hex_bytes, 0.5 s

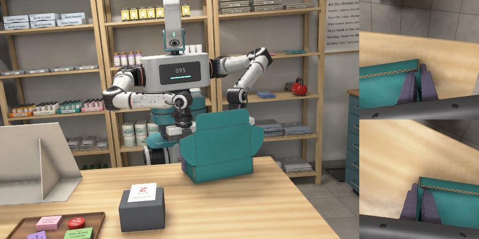R -9 470 1174, -2 100 0, 96 2 27, 9. L 203 476 1235, 1 100 1, 96 -2 26, 9. Base. Camera 497, -2 23 97, 100 7 0

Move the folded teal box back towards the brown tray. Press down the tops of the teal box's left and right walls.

801801833805800804D7D7F380183280580C7FFD85800800800
